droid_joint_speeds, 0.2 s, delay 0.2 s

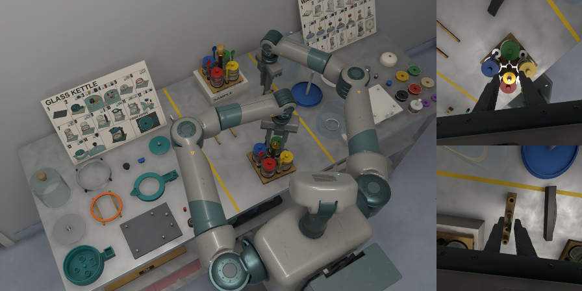R joints 91 37 -93 66 -88 88 -61, 749 -333 879, 0 0 -100, -100 0 0, 24. L joints 97 -8 -89 94 -83 90 64, 456 -188 935, -1 0 -100, -61 -79 0, 44. Torso joints 628. Base. Camera -161 395 2291, 45 -25 -86, -48 -88 0

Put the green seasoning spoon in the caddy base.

[0.00, 0.00, 0.00, 0.00, 0.00, 0.00, 0.00, 1.00, 0.12, 0.29, 0.08, 0.23, 0.14, 0.07, 0.37, 0.66, -0.001, 0.000, 0.000, 0.00]
